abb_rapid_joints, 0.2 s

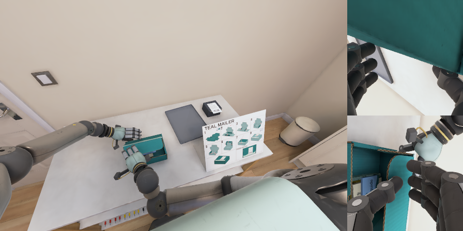R joints 15 13 -79 113 67 -51 -6, 480 73 1005, 83 26 -49, 47 14 87, 6, tips 0 -12 145, 23 11 147, 0 11 146, -23 11 147. L joints 73 20 -116 50 -22 43 32, 645 51 898, -2 -73 -68, 31 65 -70, 76, tips 0 47 145, 23 -47 146, 0 -46 147, -23 -46 146. Torso joints 873. Base. Head -20 47. Camera 131 -26 1599, 64 -23 -73, -34 -94 0
T_ROB_R: MoveAbsJ [15.3,12.5,-78.8,113.4,67.5,-51.2,-6.2], vmax, fine, tool0;
T_ROB_R: g_MoveTo 5.7;
T_ROB_R: Set_thumb [0.0,-12.2,144.6];
T_ROB_R: Set_index [23.0,11.1,146.9];
T_ROB_R: Set_middle [0.0,11.3,146.5];
T_ROB_R: Set_ring [-23.0,11.0,146.7];
T_ROB_L: MoveAbsJ [73.1,20.4,-115.5,49.5,-22.0,43.2,31.8], vmax, fine, tool0;
T_ROB_L: g_MoveTo 75.6;
T_ROB_L: Set_thumb [0.0,47.4,145.1];
T_ROB_L: Set_index [23.0,-46.7,146.4];
T_ROB_L: Set_middle [0.0,-45.9,146.8];
T_ROB_L: Set_ring [-23.0,-46.2,146.4];
Set_torso [872.6];
Set_base [0.0,0.0,0.0];
Set_head [-20.0,47.0];

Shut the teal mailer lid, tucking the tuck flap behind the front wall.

T_ROB_R: MoveAbsJ [14.3,15.3,-78.9,112.1,61.7,-49.1,0.0], vmax, fine, tool0;
T_ROB_R: g_MoveTo 6.1;
T_ROB_R: Set_thumb [0.0,-12.6,144.8];
T_ROB_R: Set_index [23.0,11.1,147.0];
T_ROB_R: Set_middle [0.0,11.0,147.1];
T_ROB_R: Set_ring [-23.0,11.1,146.8];
T_ROB_L: MoveAbsJ [73.1,21.2,-115.1,51.4,-22.0,41.6,31.9], vmax, fine, tool0;
T_ROB_L: g_MoveTo 76.1;
T_ROB_L: Set_thumb [0.0,47.8,145.1];
T_ROB_L: Set_index [23.0,-45.6,146.7];
T_ROB_L: Set_middle [0.0,-45.5,146.8];
T_ROB_L: Set_ring [-23.0,-45.8,146.4];
Set_base [0.0,-0.2,0.0];
